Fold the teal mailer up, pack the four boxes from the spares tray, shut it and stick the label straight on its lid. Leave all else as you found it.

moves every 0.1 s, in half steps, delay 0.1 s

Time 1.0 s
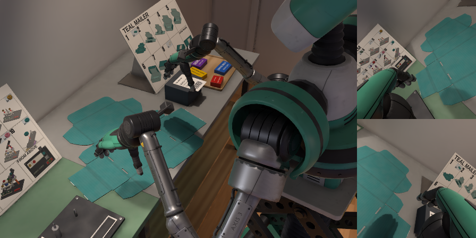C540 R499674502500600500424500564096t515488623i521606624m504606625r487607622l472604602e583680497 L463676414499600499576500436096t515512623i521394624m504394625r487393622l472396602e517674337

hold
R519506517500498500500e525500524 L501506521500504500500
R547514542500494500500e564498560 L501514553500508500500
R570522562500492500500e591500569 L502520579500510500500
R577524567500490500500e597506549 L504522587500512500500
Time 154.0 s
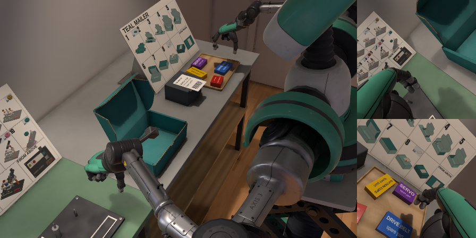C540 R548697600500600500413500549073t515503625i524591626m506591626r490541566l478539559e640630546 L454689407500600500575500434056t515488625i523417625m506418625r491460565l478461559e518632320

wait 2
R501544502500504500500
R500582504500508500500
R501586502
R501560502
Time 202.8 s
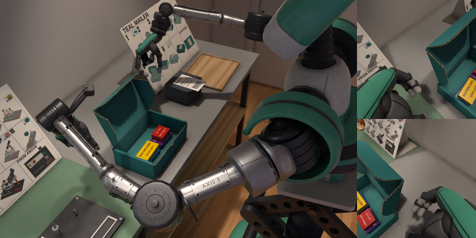C540 R473677525527582449404528495030t515526623i523571625m506571624r491540566l479539559e566643540 L436680436546588508559476423035t515478624i523427625m506428625r491460565l478461559e490652361

Ri501505501 L468486543505504479500
Rm500503501 L471486544504504482500
R502500504 L481490532503504487500t500501500
hold
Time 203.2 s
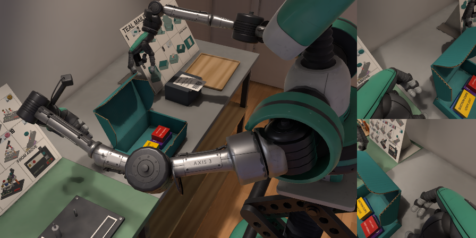C540 R468676524530578445405530492037t515521624i524573625m506573625r490540566l478539560e558641534 L430677445560580510552471419037t515479625i523427626m506427626r491460565l478461559e486645381

L497500499
hold
hold
hold
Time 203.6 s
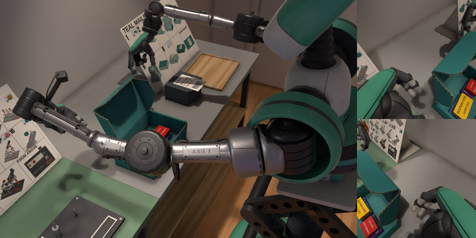C540 R468677524529578445405530492038t515520624i524573625m506573625r490540566l478539560e558641534 L429676446562578510550470419038t515480625i523427626m506427626r491460565l478461559e485642387

hold
hold
R502498499
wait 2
R488500477 L513500525
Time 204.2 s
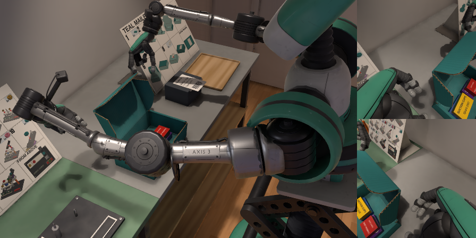C540 R469676524529578445405530492038t515520624i524573625m506573625r490540566l478539560e559641534 L429676446562578510550470419038t515480625i523427626m506427626r491460565l478461559e485642386

R476500454 L524500548
R471500438 L531500561
R473498442501500502500 L530498554
R489496452505500509500e512504510 L534496536504500507500e502522472
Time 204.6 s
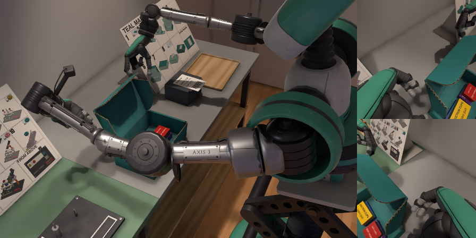C540 R465677517529578445405530492038t515520624i524573625m506573625r490540566l478539560e556641532 L433676454562578509550470419038t515480625i523427626m506427626r491460565l478461559e486644388

R509494464508500516500 L535492516510500515500
R522492469509500518500 L539492502511500517500
R525490469508500521500 L540490500512500519500
R530494471510500524500 L541496493514500522500
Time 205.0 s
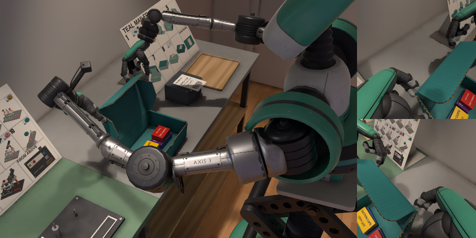C540 R465676509522583449403522493038t515520624i524573625m506573625r490540566l478539560e561643536 L440676459555583513552478418038t515480625i523427626m506427626r491460565l478461559e487650379

R536498473514500527500 L545500486515500526500i501500499
R541500470514500529500 L548500484514500529500t501499500
R543500469514500529500 L549500482514500529500
R543506474513498529500 L546504481515500526500
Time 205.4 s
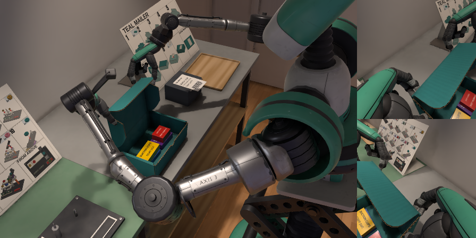C540 R471675503506590457400504495038t515520624i524573625m506573625r490540566l478539560e574646544 L447675458538590521555496417039t514480625i524427625m506427626r491460565l478461559e491656363

R540512477512498528500 L542512481515500526500
R537520481514500527500t500501500e559504519 L538520483515500526500
R535526480514500527500 L536526482514502527500
R533528481514500527500 L534528483514502527500
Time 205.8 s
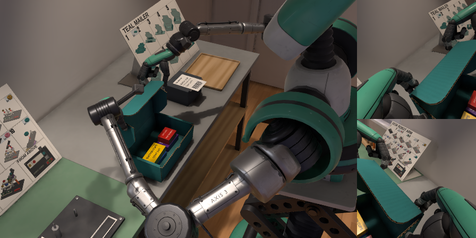C540 R478678499487593466401484494038t515520624i524573625m506573625r490540566l478539560e587648549 L455678454520593531554516418039t515480625i524426625m506427626r491460565l478461559e498659348

R530532485514498527500 L530530485514500527500
R527532486514498527500 L527534486515500526500
R525536487514500527500 L525536487515500526500
R521536489514500527500 L521538489514500527500t501499500i499502501
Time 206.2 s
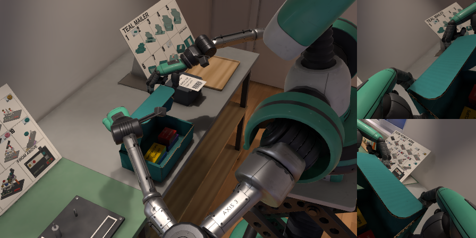C540 R484684496469592475406466491038t515520624i524574625m506573625r490540566l478539560e597651550 L461684451501592540549534420039t515480625i524426625m506427626r491460565l478461559e507659337

R518538491514500529500 L518538491514500527500
R515538490514500529500i499498500 L516536492514500529500t501499499
R517536489514500527500 L516536492514500529500
R515532490514500527500 L517532494514500527500i500502499
